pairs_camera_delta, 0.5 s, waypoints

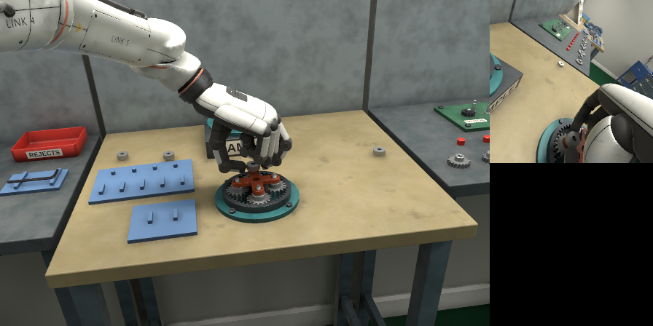R 19 17 816, 11 88 46, 99 -10 -5, 14, tips 19 41 153, 25 89 156, 9 64 90, -15 61 80, -31 60 72. Base. Camera 1289, -6 -88 -47

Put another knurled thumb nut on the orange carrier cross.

position x=-4 y=-12 z=-4 rotation rx=+0.0 ry=+0.0 rz=+0.0 grip=+7 thumb thumb_x=+4 thumb_y=-5 thumb_z=+1 index index_x=-1 index_y=+6 index_z=+0 middle middle_x=+0 middle_y=-2 middle_z=+14 ring ring_x=+0 ring_y=-3 ring_z=+10 little little_x=+1 little_y=-3 little_z=+8
